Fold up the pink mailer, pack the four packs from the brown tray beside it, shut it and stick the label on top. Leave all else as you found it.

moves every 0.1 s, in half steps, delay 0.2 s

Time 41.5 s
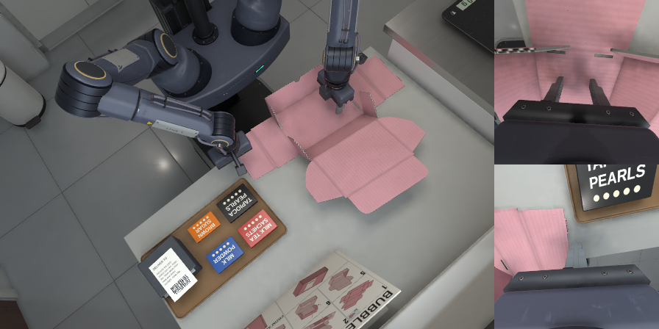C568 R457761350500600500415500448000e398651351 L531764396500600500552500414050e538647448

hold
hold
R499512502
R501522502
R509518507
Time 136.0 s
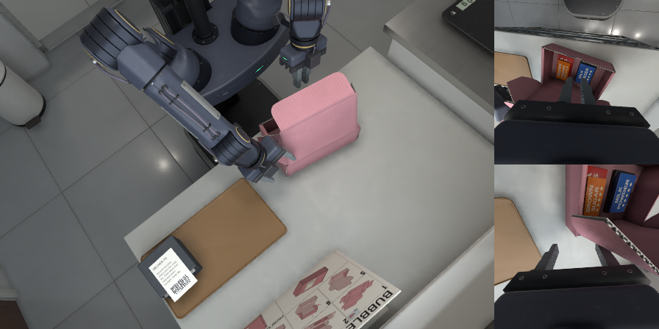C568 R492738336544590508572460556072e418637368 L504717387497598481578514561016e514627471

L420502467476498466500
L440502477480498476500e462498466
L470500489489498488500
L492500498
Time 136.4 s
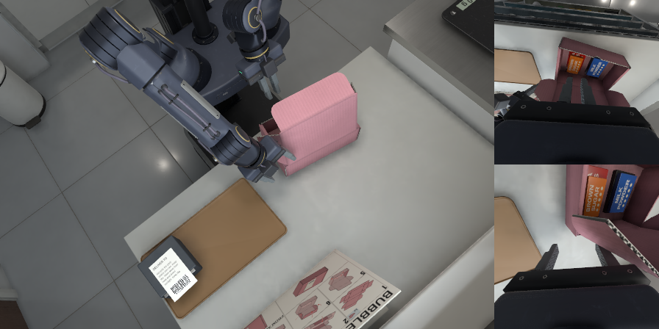C568 R492738336544590508572460557072e417637368 L487717379523592470579500562016e503625461

hold
L499500502
hold
hold
R476484474 L537494517499512498524
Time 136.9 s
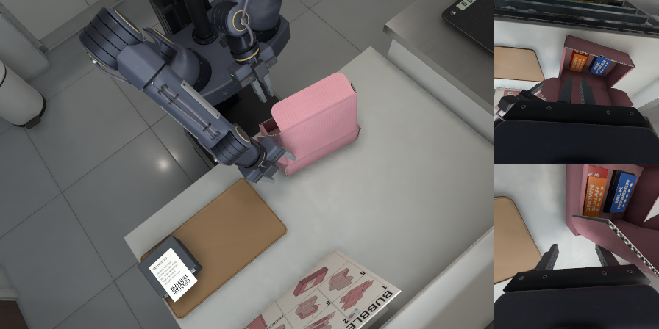C568 R492738336544590508572460557072e417637368 L485717378526591467578500562016e501626459

R457466448496494501500 L574488532497524495500
R448440450480482503500 L594486542497530495500
R458420480467470507500 L592486541497528495500
R464408502458462509500 L594486535497528495500
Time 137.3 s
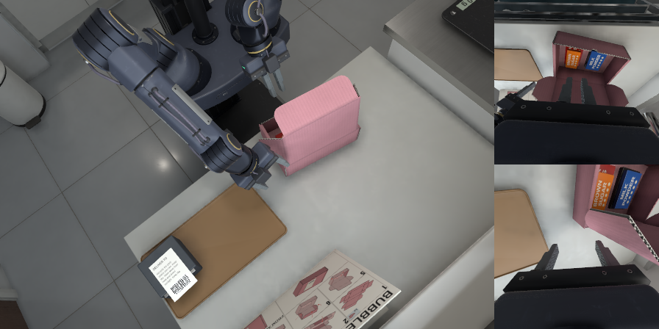C568 R486734329543590507570462560072e414636368 L494716382524590463584499554024e504625465

R470410518455460510467 L596486530499528496500
R475424543458460509500 L599486518499528496500
R480446569462464508500 L597486509497524495500
R483466587467468507500 L599486502497524495500
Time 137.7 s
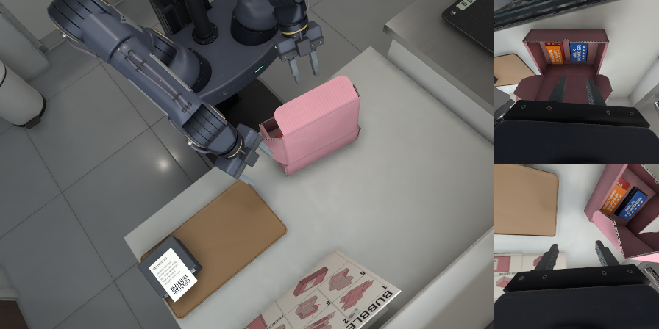C568 R479716330538592491552487584072e404630379 L513713388518589458593497535040e509626482

R489480588471472506500 L595490496499522496500
R497500568478480504500 L574504490499518496500
R504514545485486502500 L552516486499512496500
R504514522493492502500 L524514490
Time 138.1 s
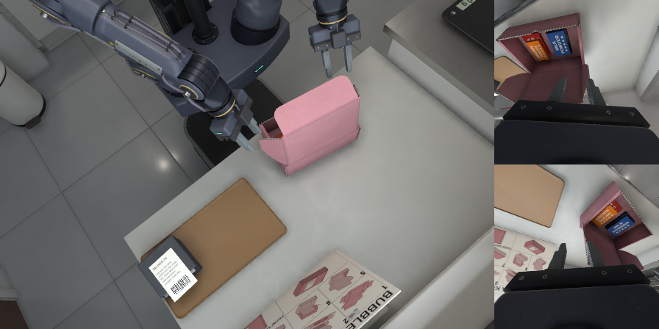C568 R477710347537590478533509594039e392627391 L533711388513588454598496520040e511627486

R502506509
L499498502
hold
hold
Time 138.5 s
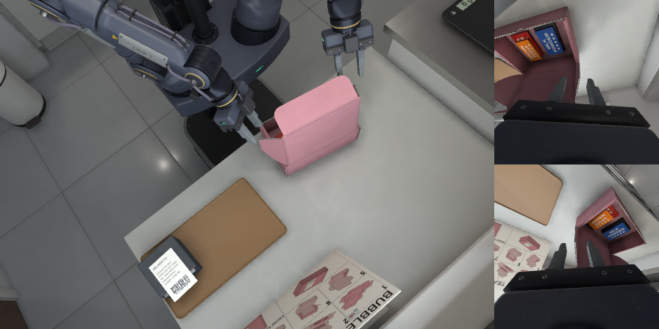C568 R477713351538589475528514595039e390626393 L538713386513588454598494517040e513627482

hold
hold
hold
L496498499
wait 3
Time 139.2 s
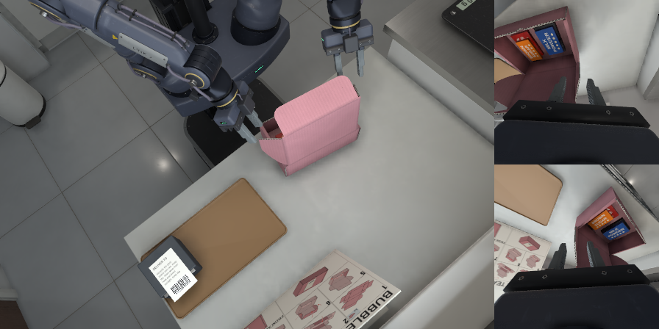C568 R477713351538589476528514595039e390626393 L538713386513588454598494517040e513627482

R510520493504504501494 L506520487504502501494
R521540485508508502482 L512540472507504504482
R521544483508508502500 L513544470
R513530491502504501460 L505528483504502501461
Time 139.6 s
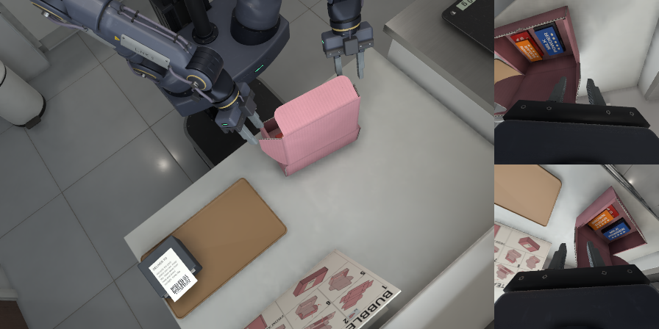C568 R479715350537590476530513595039e392626392 L539716384512588455599494516040e514627480

R504514499 L499512498
L498504501
hold
L498500499500500500500
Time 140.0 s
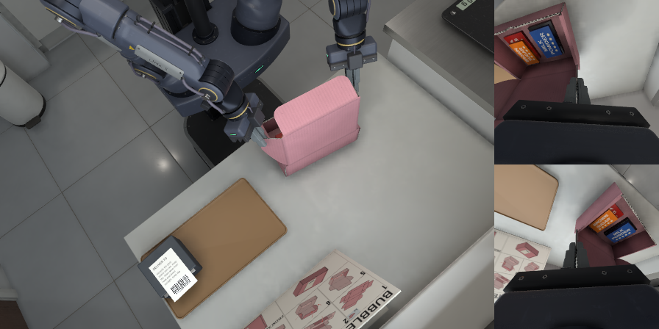C568 R481721348535591477532511594002e399627388 L540721381511590457599495514002e517629472

hold
hold
R504500499499508498500 L497502497498494499500
R509502498499520496500 L494504492498486501500
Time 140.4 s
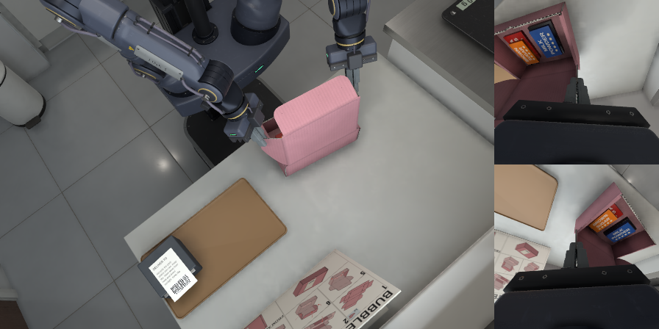C568 R481721348536591478532510594002e399627388 L540721381511590457599495515002e517629472

R517504492500532494500 L492504485496478501500
R523504486500540492500 L492504477496472501500
R530506475498542491500 L494504469495468503500
R535506466501542490500e560500507 L496504463495466503500
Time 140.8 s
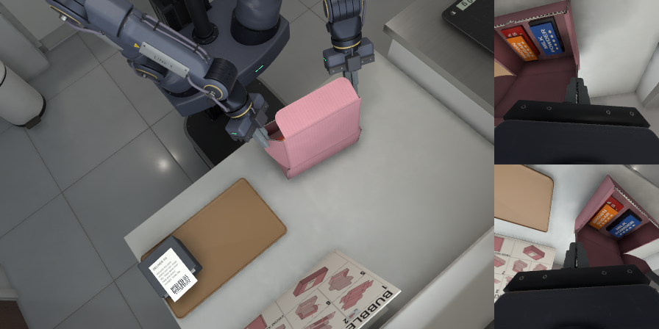C568 R484722347535589472547509588002e402626388 L539722379516588456596496526002e516628471

R539504459501538490500e565502504 L497506460495464503500
R540504455501536490500 L496504455495464503500
R536504456501530490500 L498504458495468503500
R531504457502524492500 L497504460495474503500
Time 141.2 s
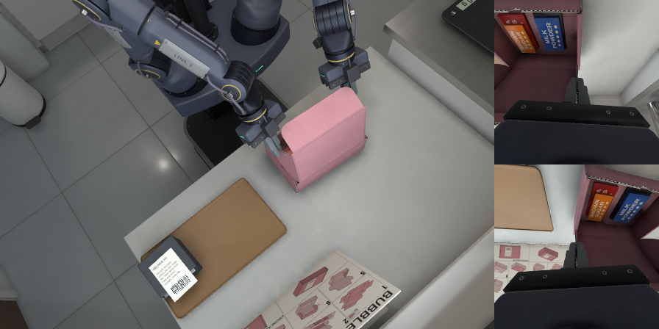C568 R491722339532587463571504570002e413626389 L539722371526587457587499550002e512628462

R525502464502516494500 L499504468498480501500
R518502472501510496500 L499504475498486501500
R507502490501504498500
R499500502500502500500 L498502499
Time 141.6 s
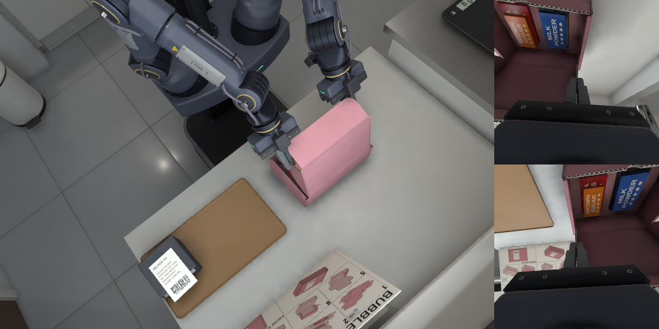C568 R498723331531586459581499559002e423628388 L539723363533585460576501565002e507629452

hold
hold
hold
hold
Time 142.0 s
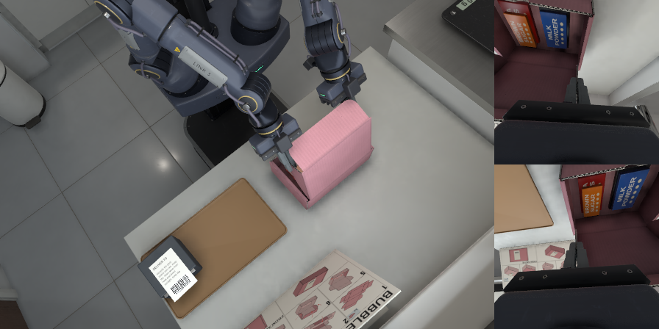C568 R498723330531586458582499558002e424629388 L539723363534585460575501566002e506629450

Le520506504
Le535510508
Le543512510
Le545512509
Le545514509
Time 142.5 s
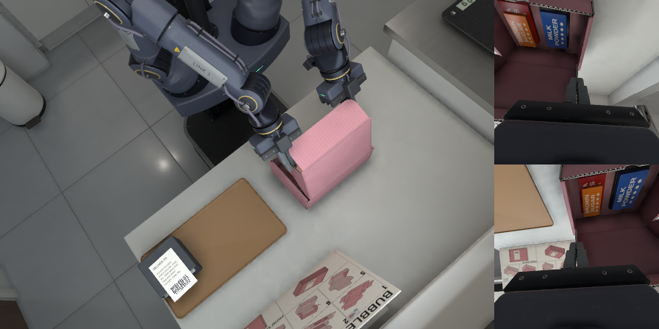C568 R498723331531585458582499558002e424629388 L539723363534585460575501566002e509630451

Le545516509
Le545518509
Le546520507
L498502501e546522507
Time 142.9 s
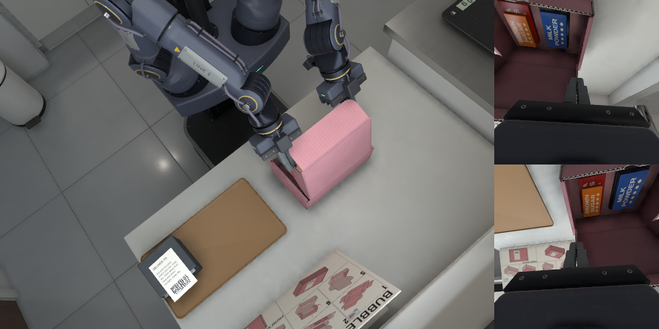C568 R498723331531586458582499558002e424629388 L539723363534585460575501566002e517632454

Le546524505
Le546526505
Le549530504
Le549534504
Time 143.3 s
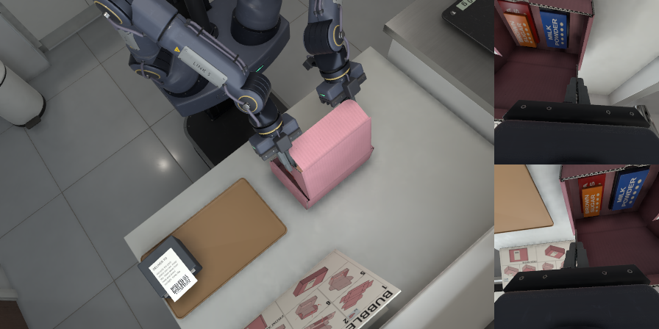C568 R498723331531586458582499558002e424629388 L539723363534585460575501566002e526636455

R496504505497502497500 L494506505496500499500e534524504
R493510510488506490500 L489512509490496493500e510506503
R490514514483506487500 L486516513484496489500
R489516516483502487500 L485518515482498489500
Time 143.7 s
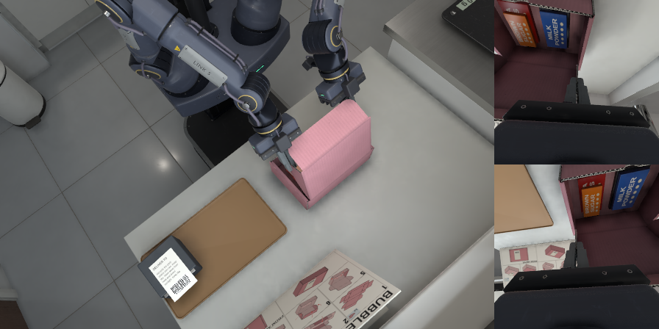C568 R498724331532584456582498557002e424629388 L539723363535584458575501566002e534641457

R490522514485500487500 L490518514484500489500
R490520514484500489500 L490518514484500489500
R490524514488502490500 L490518512486500490500
R492520512488502490500e607558614 L490516512488500490500
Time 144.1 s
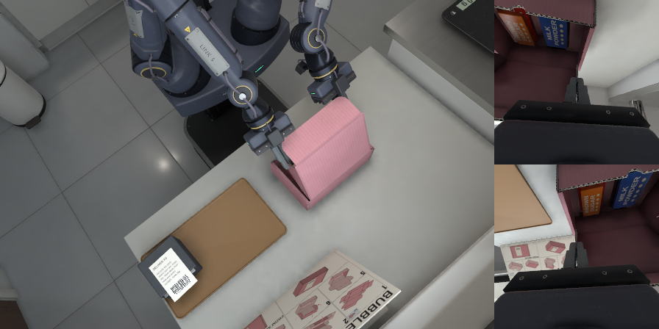C568 R496727333540574446583496556002e432627402 L537727365544574449574503567002e532639457

R490520512486500490500e607578612 L491518510486500490500
R490520512484500489500e597590597 L490518512486500490500
R491522510482500489500e586598579 L490520512484500489500
R491522508483500487500e576604568 L491522510483500487500
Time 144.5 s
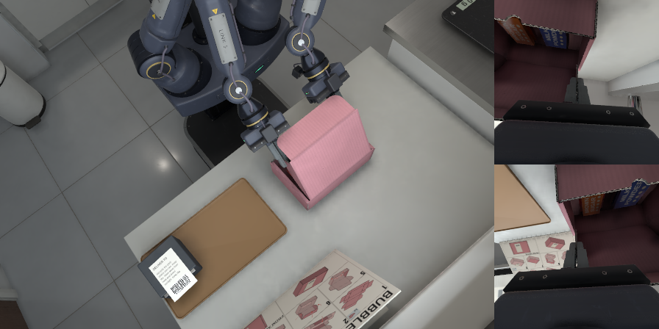C568 R495730336546564438582495556002e454639427 L535730367550563441574504567002e532640455

R491524508483500487500 L491524508483500487500
R491524508481500486500 L491524508483500487500
R494518507486500490500 L492518506488500490500
hold
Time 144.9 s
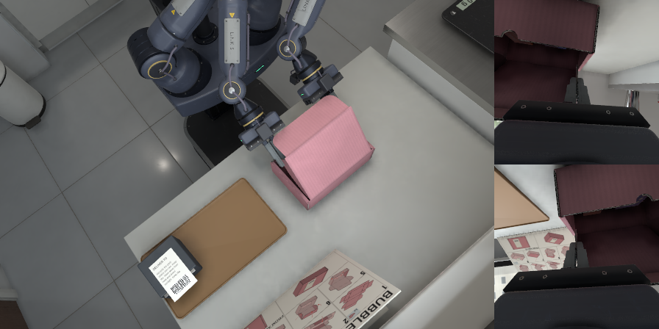C568 R493735337552550431582495557002e470660443 L534735369556550433575505566002e535645448

L495502503500502500500
hold
hold
R498500501502500501514
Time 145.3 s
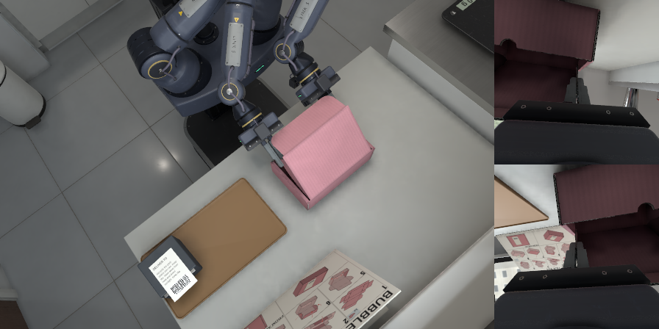C568 R493736338553545428582494557002e475671447 L533736370557544431575506566002e537649443

hold
hold
hold
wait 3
R488492513
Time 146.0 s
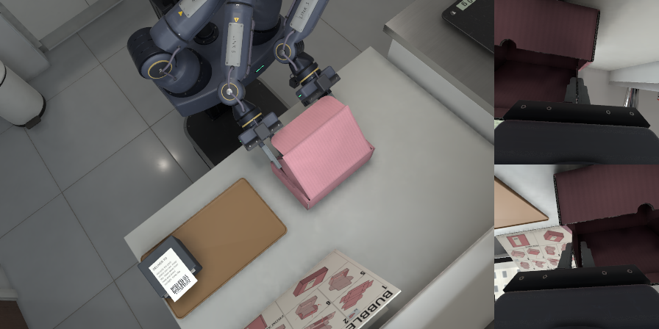C568 R493736338553545429582494557016e474671447 L533736370557544431575506566002e537650443

R472478532
R450474521e482478513
R428484481500500500540
R426484439500502500540
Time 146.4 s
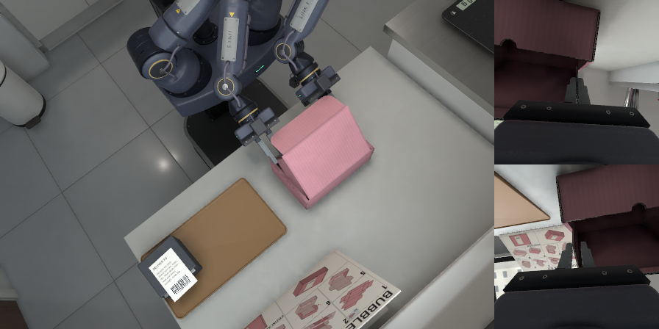C568 R490734342553546429582494557016e472668449 L533736370557545431575506566002e537649443

R439470416500502500540e519466383
R464468431498500499540e507468410
R481482465498500499540e501484454
R496494493500500500540e499496487
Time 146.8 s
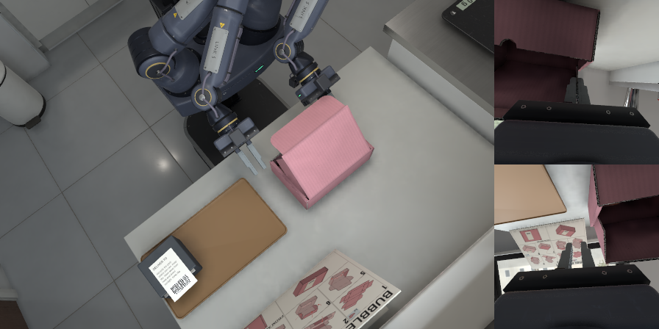C568 R477729330553546428582494557019e474663435 L533736370557545431575506566002e537649443

R498498501500500500531e500502500
hold
R498500501
hold
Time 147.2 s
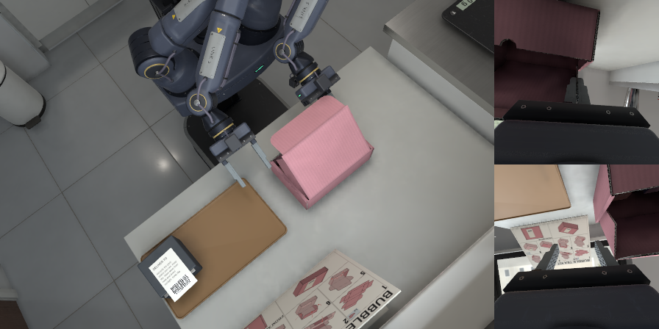C568 R476728327553546428582495557072e474660429 L533736370557545431575506566002e537649443

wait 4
R498500499
hold
hold
hold
Re486476490
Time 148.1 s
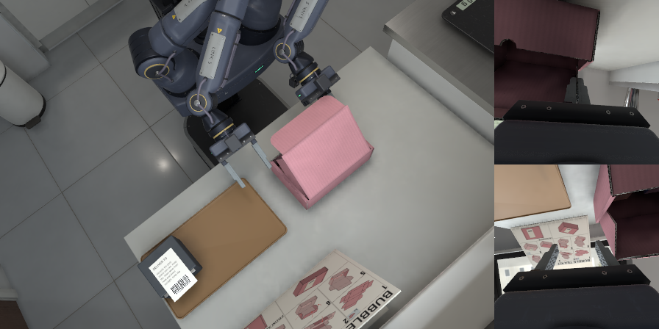C568 R476728327553546428582495557072e475661429 L533736370557545431575506566002e537649443

Re462442472
R498498499e443422459
Re437420453
Re433428450
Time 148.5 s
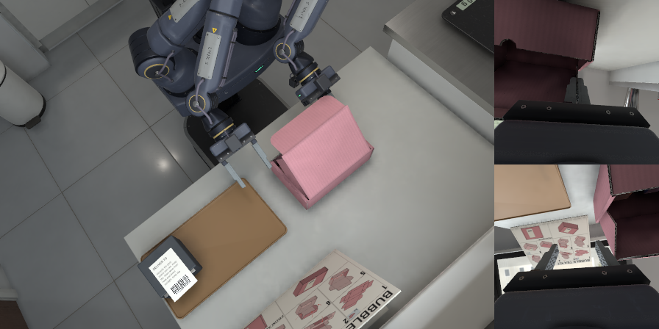C568 R476728327553545428582495557072e471656427 L533736370557545431575506566002e537649443

Re433438450
Re430444447
Re431452445
Re433460445
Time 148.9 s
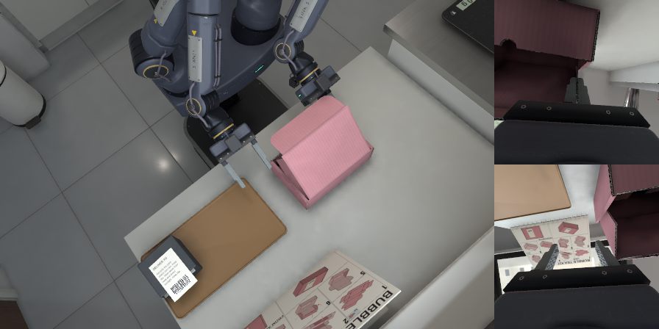C568 R476728327553545428582495557072e458641417 L533736370557545431575506566002e537649443

R499500502e434466446
Re434472446
Re436478446
R498498501e448486456
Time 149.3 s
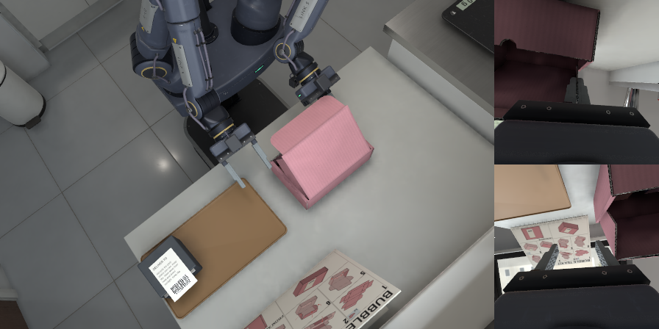C568 R476728327553545428582495557072e445632406 L533736370557545431575506566002e537649443

Re472492475
hold
hold
R505496491512502503500
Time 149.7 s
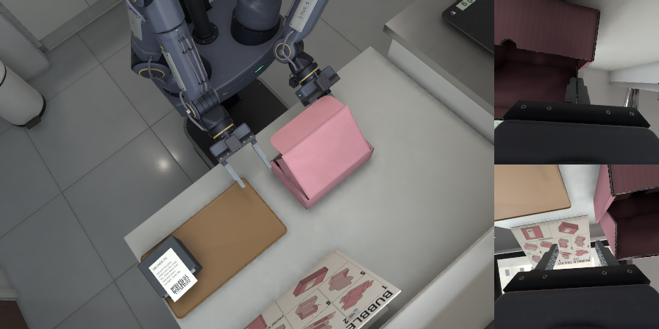C568 R476728327553545428582495557072e435629398 L533736370557545431575506566002e537649443

R510492480523506509500
R512488474526506512500
R513488477527506514500
R511488476527506516500
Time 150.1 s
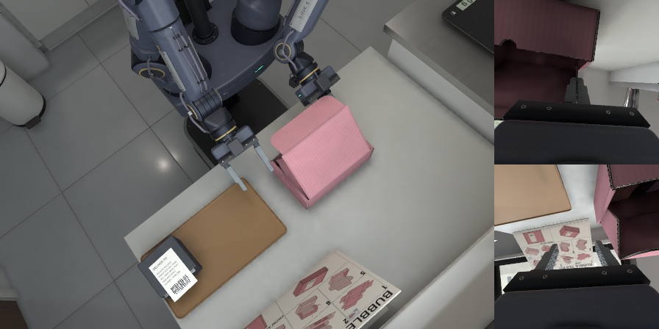C568 R477727324549554432584492554072e431628398 L533736370557545431575506566002e537649443

R513488477526504520500
R510490478522504523500
R512490479522504525500
R513488477523506529500
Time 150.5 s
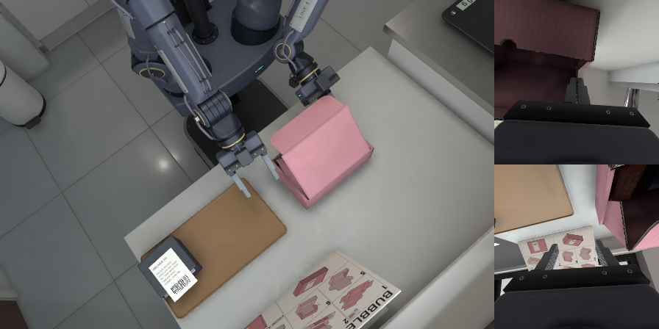C568 R480725319539571442586493550072e427626398 L533736370557545431575506566002e537649443

R512492479523504528500
R520502497534492506500
R527510516548484478500
R529506523554480464500
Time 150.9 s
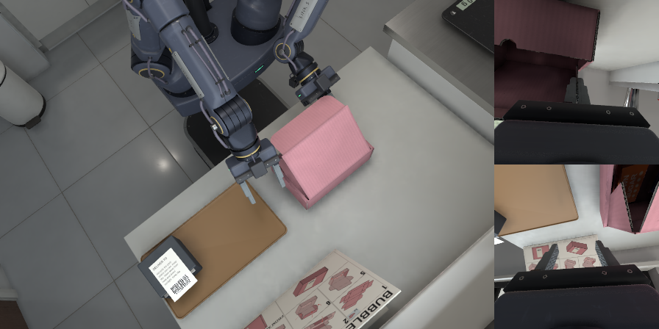C568 R483724315524586454588501548072e433629397 L533736370557545431575506566002e537649443

R532504528555478460500
R533502528555476460500
R532500528553478459500
R529500523548480464500
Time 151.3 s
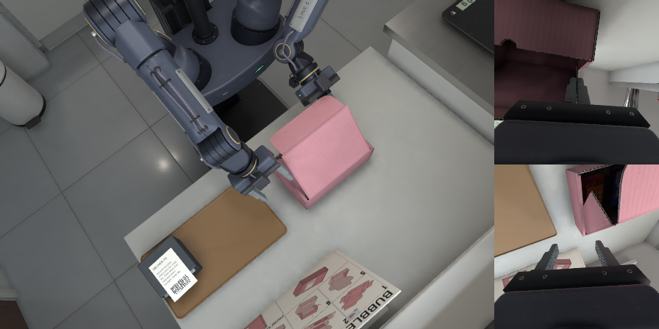C568 R490726319548588492577463553072e420632378 L533736370557545431575506566002e537649443

R520498518536486471500
R511498512521492483500
R502498507509496492500
R501498504
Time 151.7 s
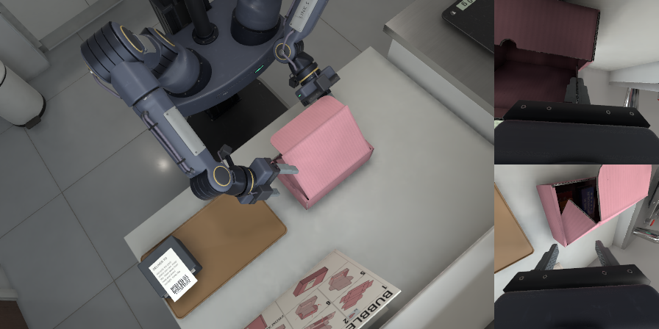C568 R495726323565572523559433545072e417640363 L533736370557545431575506566002e537649443

hold
hold
hold
R522526510503502497500
R544550519504502495500e533526478
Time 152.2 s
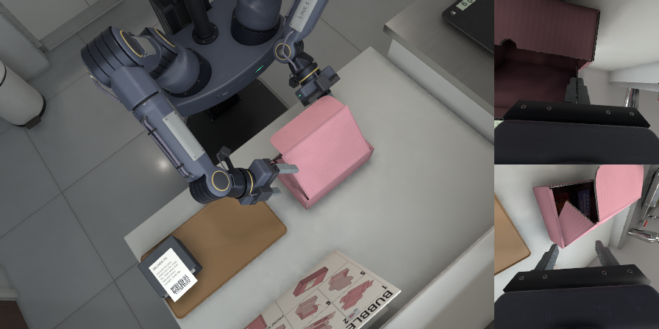C568 R495725323566571525557431545072e416642361 L533736370557545431575506566002e537649443

R548554522503500497500e540528478
R535536516501500496500
R518522509505500491500
R505516504510500488500
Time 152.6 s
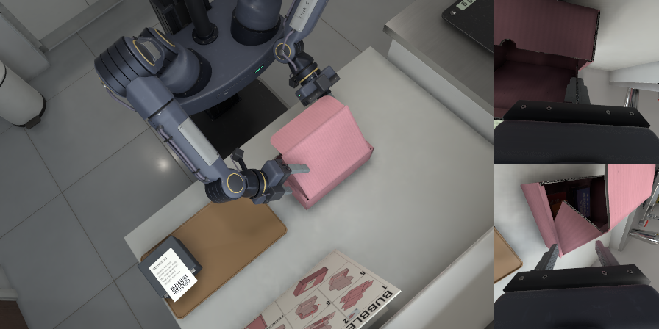C568 R503734327568569527555429543072e422645358 L533736370557545431575506566002e537649443

R498516499
R499518502500500500500 L500500500502500501514
R499518502
hold
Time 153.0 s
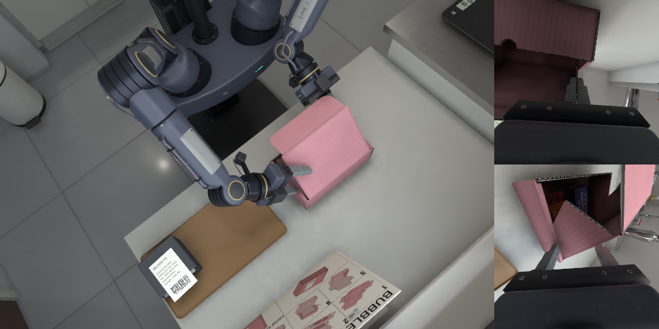C568 R504737327572563529551424540070e422649354 L533736370557545431575506566002e537649443

hold
hold
hold
L496496505
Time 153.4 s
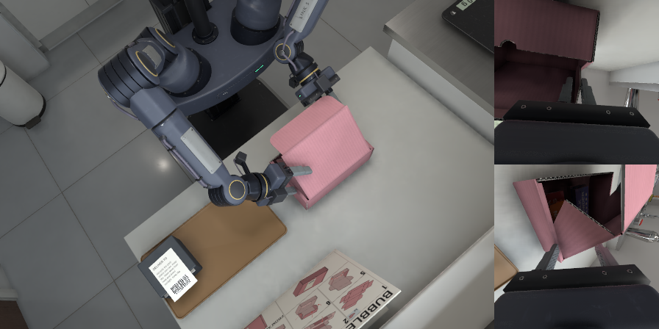C568 R504737327571564529552424540070e422649354 L533737370557545431575505566016e537649443

L484484520
L474474540
L496478557
L527484566502500501500
L524468569513504506500
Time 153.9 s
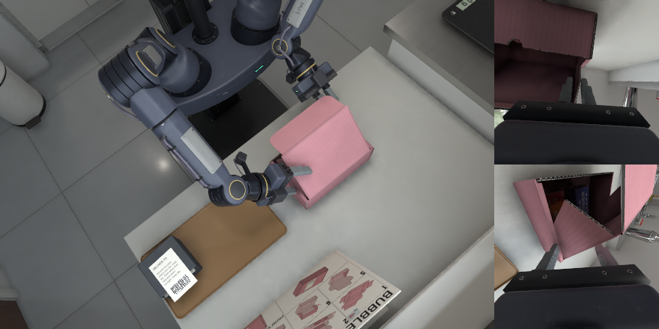C568 R504737327571564529552424540070e422649354 L530734373557546432575505566016e536647445

L493446567526508512500
R501518504494500507500 L465440550531508515500
R504522507487500515500 L449446527532506520500
R506526508483500524500 L441452508529504521500
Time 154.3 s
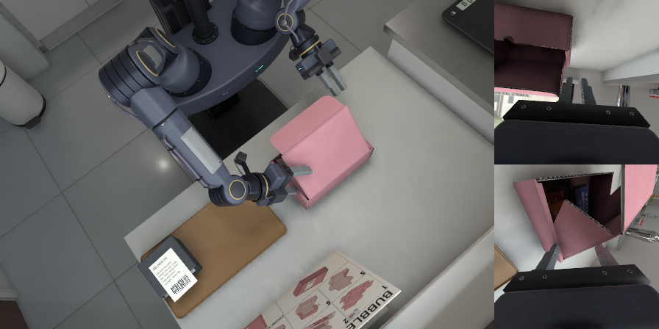C568 R504737327571564529552425540070e422649354 L533727387553553434577502564016e529635466

R506528508479498529500 L430458484529502523500
R507530510476498533500 L415468461532502526500
R506528508480498526500 L406486437534502526500e536518411
L410502424531502523500e542528377
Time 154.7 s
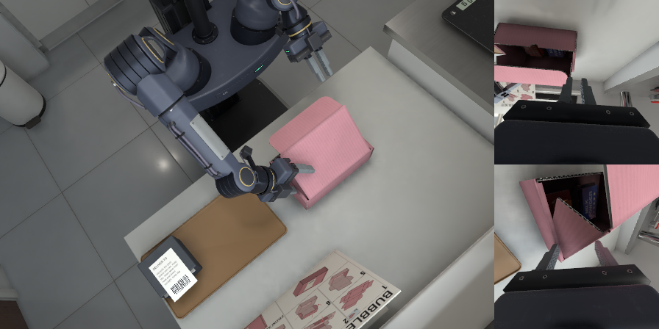C568 R505738328562576521561437547070e427646360 L522717390543572446578500562016e516628481

L425510426524500519500e531532380
L441506439517500513500e513526404
R499520504500500500500 L463504462510500509500
L484502485
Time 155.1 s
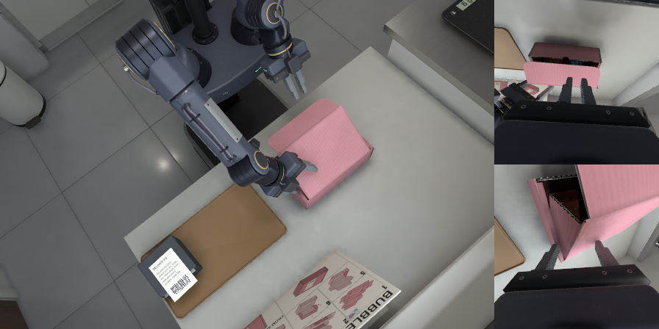C568 R506739328552584514568449552071e432643365 L504716376529588463579500562016e523633460

hold
hold
L502498501
hold
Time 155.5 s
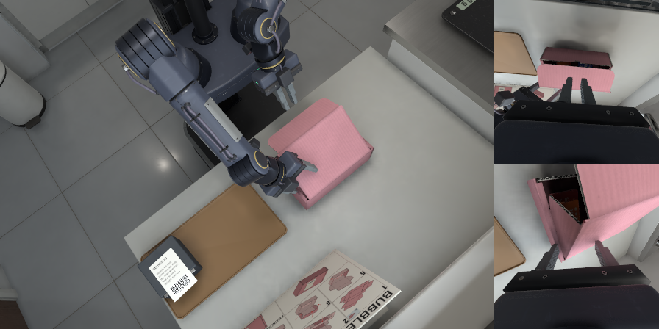C568 R506739328552584514568449552071e432643365 L499717371526591467579500562016e523635452

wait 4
L502500501
hold
hold
hold
L504522495
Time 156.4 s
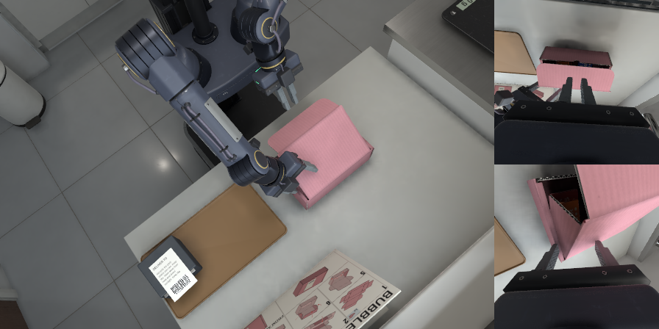C568 R506740328552584514568449552071e432643365 L500717371526591466579500562016e523635453

L508546488
L509560484
L509558484
L510552486495500496500
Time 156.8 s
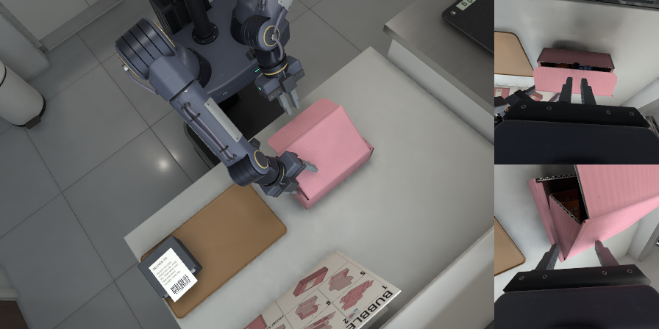C568 R506740328552584514568449552071e432643365 L501723369526591467579500562016e524636450

L512544487490500491500
L513534485483500487500
L513526483482500484500e492508477
L516520482485500487500
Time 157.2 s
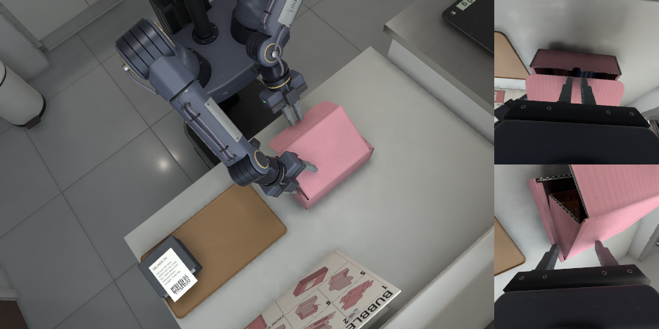C568 R506740328552584514568449552070e432643365 L503733366530588463579500562016e524639443

L517520478490500493500
L517514478500500500500
R501520504500498500500 L513510483510500509500
R500524506493498510500 L509512492518500516500
